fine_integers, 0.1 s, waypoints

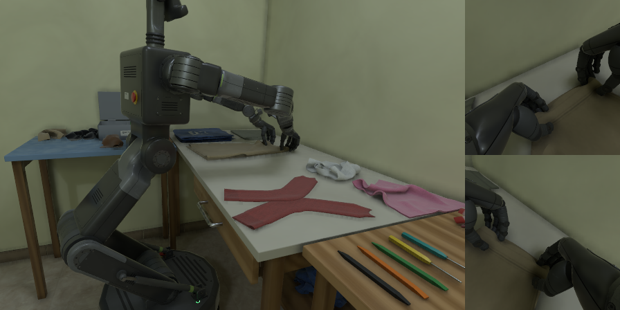R 673 -71 820, 3 28 -96, 100 5 5, 19, tips 15 23 125, 21 59 125, 4 56 126, -12 59 122, -28 61 109. L 685 57 820, -1 -28 -96, -97 24 -5, 21, tips 16 -23 125, 21 -59 126, 4 -58 126, -13 -61 122, -28 -60 109. Base. Camera -373 -980 1139, 59 77 -26, 80 -60 4
67255,-7082,81973,-20311,-21412,-3424,1933,1548,2324,12489,2088,5893,12550,393,5622,12592,-1216,5901,12180,-2771,6078,10931,68549,5700,82006,18063,-23153,3213,2115,1600,-2253,12516,2094,-5931,12585,397,-5805,12633,-1267,-6143,12174,-2806,-5953,10937,0,0,0

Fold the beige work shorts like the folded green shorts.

66874,-7185,81539,-20417,-21386,-3303,0,1535,3377,12407,2100,4989,12496,383,4707,12537,-1221,4999,12192,-2783,5207,10936,68154,5782,81536,18068,-23158,3219,1050,1494,-2384,12414,2099,-4943,12495,389,-4837,12501,-1272,-5260,12195,-2750,-4979,10946,38,-21,1
